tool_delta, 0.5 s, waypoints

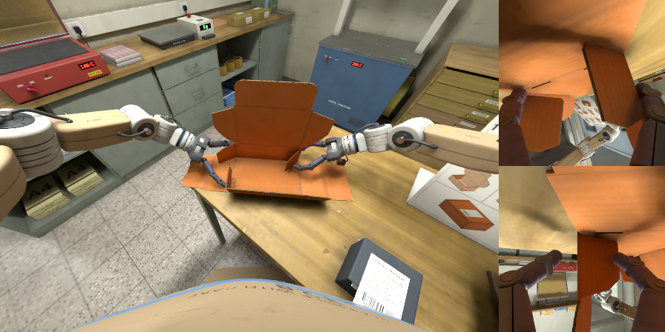R 174 464 408, -81 55 20, -24 0 -97, 61, tips 0 -32 145, 0 46 146. L -64 465 375, 82 56 -10, 29 -26 92, 126, tips 0 73 146, 0 -77 145. Base. Head 0 52. Camera 1360, 0 79 62, 100 0 0

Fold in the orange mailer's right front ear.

R540528435486501491485t500501500i500485500 L506498505497501504492t500498501i500505502 B500500500
